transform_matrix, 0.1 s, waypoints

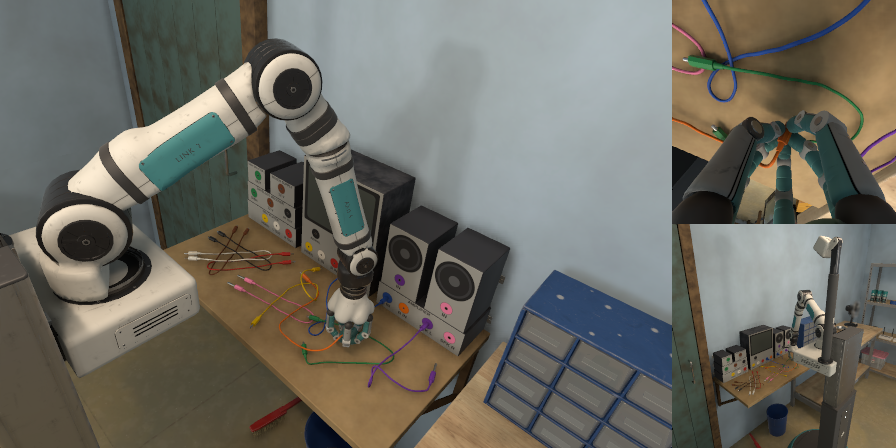R 490 -181 47, 0 0 -100, -31 -95 0, 7, tips 0 -11 146, 18 -5 145, 6 10 145, -6 9 145, -11 -4 145. Base. Camera -96 -623 853, 63 55 -55, 69 -72 7
matrix: 0.950 -0.312 -0.001 0.490 -0.312 -0.950 0.004 -0.181 -0.002 -0.004 -1.000 0.047; gripper: 0.007; thumb: 0.000 -0.011 0.146; index: 0.018 -0.005 0.145; middle: 0.006 0.010 0.145; ring: -0.006 0.009 0.145; little: -0.011 -0.004 0.145
base: 0.000 0.000 0.000

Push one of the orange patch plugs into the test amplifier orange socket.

matrix: 0.949 -0.311 0.042 0.505 -0.311 -0.950 0.001 -0.183 0.040 -0.014 -0.999 0.040; gripper: 0.013; thumb: -0.003 0.011 0.131; index: 0.005 -0.001 0.139; middle: -0.009 -0.017 0.121; ring: 0.004 -0.011 0.130; little: 0.009 0.006 0.130
